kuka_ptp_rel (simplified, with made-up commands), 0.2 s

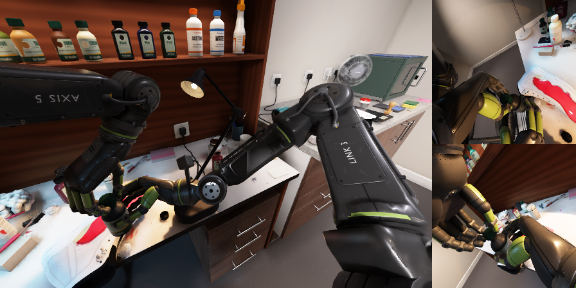R joints 118 38 -135 128 134 27 45, 406 40 203, -17 95 -28, 98 18 3, 40, tips 15 17 124, 20 71 125, 4 72 125, -13 70 121, -28 68 109. L joints 132 -1 -117 79 -48 114 -8, 404 43 254, 0 0 -100, 30 -95 0, 19, tips 17 -30 124, 21 -65 126, 3 -63 125, -13 -57 121, -28 -60 109. Torso joints 288. Camera 101 -45 528, 74 -41 -54, -48 -88 0

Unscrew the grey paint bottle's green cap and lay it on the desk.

R: PTP_REL {A1 -0.16, A2 -0.01, A3 -0.06, A4 0.03, A5 -0.11, A6 0.15, A7 -0.08}
R: GRIP(24.6)
L: PTP_REL {A1 -0.69, A2 -0.94, A3 -5.47, A4 -6.58, A5 11.99, A6 0.28, A7 15.01}
L: GRIP(4.7)
L: SET_thumb({thumb_x -1.5, thumb_y -0.3, thumb_z -0.1})
SET_torso({t1 1.1})
